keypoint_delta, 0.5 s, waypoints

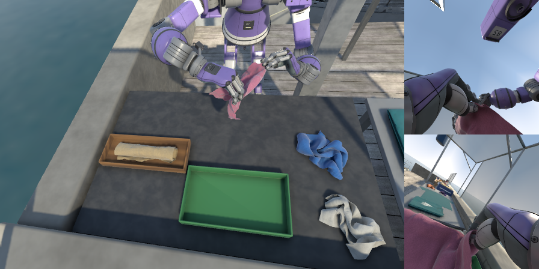R 56 515 455, 45 86 -23, 72 -50 -48, 0, tips 15 47 122, 21 55 125, 4 53 125, -13 50 122. L 175 557 643, -97 1 -24, 1 100 -2, 0, tips 14 -38 125, 23 -50 126, 5 -50 125, -13 -47 121. Base. Camera 1647, -9 85 52, 99 11 0

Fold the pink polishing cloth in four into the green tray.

R521538485472508491469511485t504520489i499484493m500494497r500500500 L504467487503519497503521484t505470487i496517492m501508496r500499500 B500500500
